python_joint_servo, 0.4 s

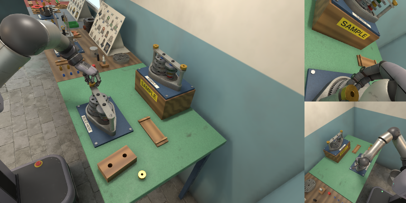R joints 134 13 54 110 95 79 -51, 461 -15 140, 0 1 -100, 72 -69 -1, 23, tips 12 21 104, 20 56 105, 5 57 105, -8 35 48. Torso joints 662. Base. Camera 301 -685 636, 46 59 -67, 84 -54 10
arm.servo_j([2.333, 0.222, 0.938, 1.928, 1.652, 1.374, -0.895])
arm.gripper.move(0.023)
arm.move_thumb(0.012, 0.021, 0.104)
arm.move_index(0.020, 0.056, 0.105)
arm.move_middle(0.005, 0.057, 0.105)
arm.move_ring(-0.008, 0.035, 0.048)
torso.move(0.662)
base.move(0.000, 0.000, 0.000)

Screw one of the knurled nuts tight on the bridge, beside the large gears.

arm.servo_j([2.203, 0.020, 0.896, 1.477, 2.128, 1.723, -0.339])
arm.gripper.move(0.008)
arm.move_thumb(0.015, 0.041, 0.098)
arm.move_index(0.018, 0.047, 0.102)
arm.move_middle(0.005, 0.047, 0.101)
arm.move_ring(-0.009, 0.036, 0.047)
